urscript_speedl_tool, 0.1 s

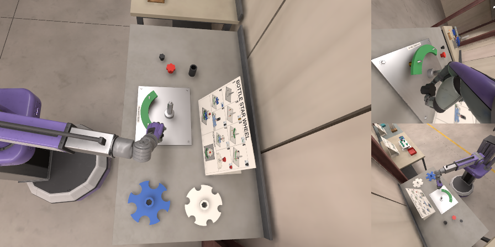R -11 941 266, 43 90 5, -12 0 99, 9, tips 15 25 122, 16 66 123, 7 32 70, -8 28 65, -17 31 57. Base. Camera 1054, 11 94 33, 99 -12 0

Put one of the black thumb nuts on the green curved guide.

speedl(in_tool([0.075, 0.158, -0.071, -0.25, 0.00, -0.54]), a=5)
rq_move(255)
set_thumb([0.000, 0.000, 0.000])
set_index([0.000, 0.000, 0.000])
set_middle([0.000, 0.000, 0.000])
set_ring([0.000, 0.000, 0.000])
set_little([0.000, 0.000, 0.000])
set_base([0.000, 0.000, 0.00])
